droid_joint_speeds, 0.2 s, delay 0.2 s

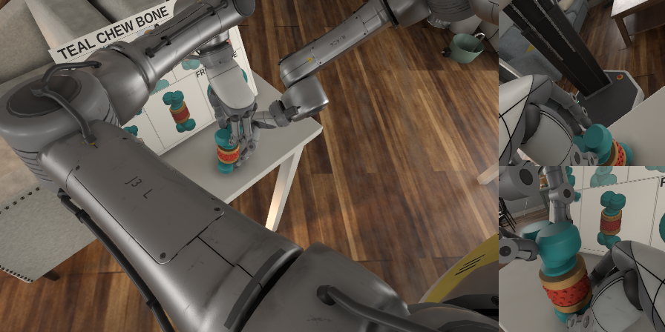R joints 77 28 -115 73 -125 -16 -87, 570 79 19, -35 66 -67, 88 47 0, 12, tips 15 30 134, 17 68 135, 7 48 67, -11 46 60. L joints 72 33 -71 86 112 -97 -107, 563 83 133, 2 0 -100, 99 12 2, 30, tips 14 -26 134, 26 -72 136, 7 -72 136, -11 -47 60. Torso joints 725. Base. Camera 179 313 691, 43 -33 -84, -53 -84 6

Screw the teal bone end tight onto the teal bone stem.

[0.00, -0.01, -0.01, -0.01, 0.00, -0.01, 0.01, 1.00, 0.000, 0.000, 0.000, 0.000, 0.000, 0.000, 0.000, 0.000, 0.000, 0.000, 0.000, 0.000, -0.22, 0.47, 0.12, 0.50, -0.10, 1.08, 1.52, 0.57, -0.002, 0.025, 0.001, 0.001, -0.030, -0.003, 0.000, -0.034, -0.003, 0.000, 0.010, 0.029, 0.002, 0.000, 0.000, 0.00]
